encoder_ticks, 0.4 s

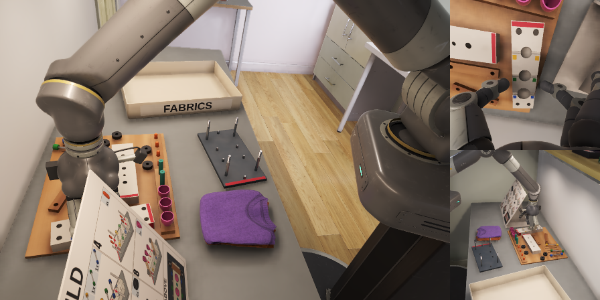R joints -17 51 5 85 -18 52 -116, 644 225 58, -2 2 -100, -58 82 2, 60, tips 0 -43 168, 30 124 157, 0 41 170, -30 124 157. Torso joints 772. Camera 367 574 588, 10 -77 -62, -96 -23 14
1855,2632,2108,3012,1847,2640,728,60,0,-43,168,30,124,157,0,41,170,-30,124,157,772

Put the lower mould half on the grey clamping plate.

1856,2667,2109,3005,1850,2607,742,61,0,-43,168,30,124,157,0,41,170,-30,124,157,772
